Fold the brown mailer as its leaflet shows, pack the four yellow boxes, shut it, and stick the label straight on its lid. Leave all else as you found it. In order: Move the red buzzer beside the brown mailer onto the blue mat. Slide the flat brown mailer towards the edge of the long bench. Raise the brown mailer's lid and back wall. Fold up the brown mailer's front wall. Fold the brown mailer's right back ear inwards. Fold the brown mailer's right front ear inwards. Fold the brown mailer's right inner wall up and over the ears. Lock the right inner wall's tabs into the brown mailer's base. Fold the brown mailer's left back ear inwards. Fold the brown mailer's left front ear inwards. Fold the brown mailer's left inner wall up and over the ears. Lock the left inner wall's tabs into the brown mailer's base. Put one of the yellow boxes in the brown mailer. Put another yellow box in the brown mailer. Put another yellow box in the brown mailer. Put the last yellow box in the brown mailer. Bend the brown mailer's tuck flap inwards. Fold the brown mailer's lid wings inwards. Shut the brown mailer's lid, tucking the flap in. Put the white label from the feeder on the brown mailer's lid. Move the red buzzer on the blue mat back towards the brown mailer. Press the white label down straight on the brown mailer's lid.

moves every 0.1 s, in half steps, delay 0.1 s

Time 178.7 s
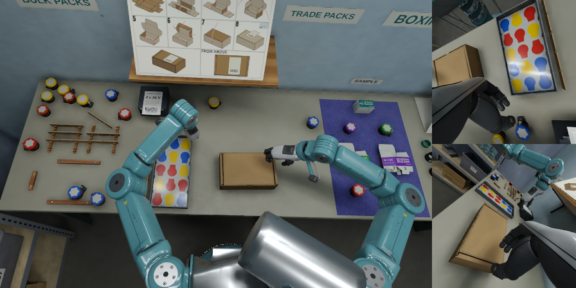C567 R569743340505600507405503530035t515522624i521572625m505571625e650707295 L479745376476567570452429552022t515472624i521434626m504435625e441711303

R529492520506486502500t501505500i500497500m500498500 L425506511520528519500e447492461
R513496510504494500500t501500500i501500500m500501500 L426506512520528519500
Rt500504500i500497500m500499500 L425504511520528519500
Rt499500500i500501500m499500500 L425506509519528516500
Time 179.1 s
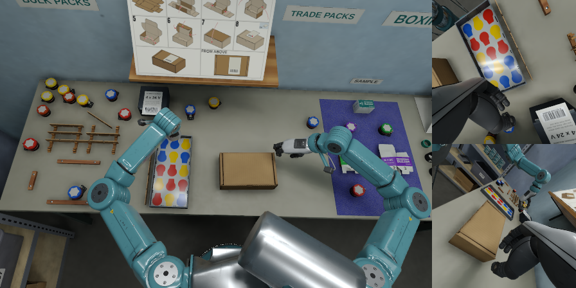C567 R576741345502599512402500519031t516524624i521569625m505570625e652707293 L464745379484553583473417548023t515472624i521434626m504434625e430710295

L426508512519526516500
Rt500499500 L430514513519526516500
L438524516517524516500
L457542517511516511500
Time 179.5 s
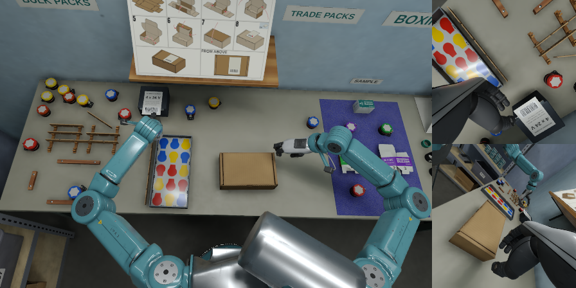C567 R576741346503599512402501519031t515524624i521570625m504570625e652707293 L449747382496539592492408539023t515472624i521434626m504434625e421710286

L477556519506506507500
L493552517
L499538513
L502520505
